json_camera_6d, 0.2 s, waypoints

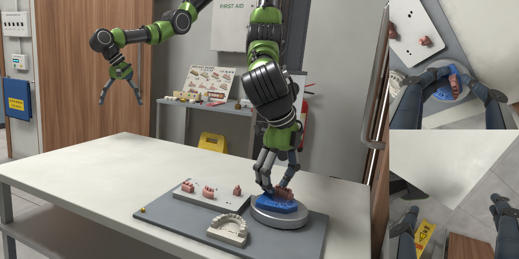R -288 -111 1188, -6 97 23, -97 0 -22, 126, tips 0 -75 146, 12 74 147, -12 74 147. L 182 125 684, -9 97 22, 88 -2 47, 23, tips 0 21 146, 12 -19 147, -12 -20 146. Base. Camera 334, 6 -97 -23
{"right": {"position": [-0.288, -0.111, 1.188], "rotation": [0.217, 0.241, -0.946, -0.975, -0.003, -0.224], "gripper": 0.126, "thumb": [0.000, -0.075, 0.146], "index": [0.012, 0.074, 0.147], "middle": [-0.012, 0.074, 0.147]}, "left": {"position": [0.182, 0.125, 0.684], "rotation": [-0.458, -0.232, 0.858, 0.884, -0.024, 0.466], "gripper": 0.023, "thumb": [0.000, 0.021, 0.146], "index": [0.012, -0.019, 0.147], "middle": [-0.012, -0.020, 0.146]}, "base": [0.000, 0.000, 0.000]}

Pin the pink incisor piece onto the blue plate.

{"right": {"position": [-0.288, -0.111, 1.188], "rotation": [0.217, 0.242, -0.946, -0.975, -0.003, -0.224], "gripper": 0.126, "thumb": [0.000, -0.075, 0.146], "index": [0.012, 0.074, 0.147], "middle": [-0.012, 0.074, 0.147]}, "left": {"position": [0.173, 0.102, 0.678], "rotation": [-0.474, -0.223, 0.852, 0.875, -0.012, 0.484], "gripper": 0.023, "thumb": [0.000, 0.021, 0.146], "index": [0.012, -0.019, 0.147], "middle": [-0.012, -0.020, 0.146]}, "base": [0.000, 0.000, 0.000]}
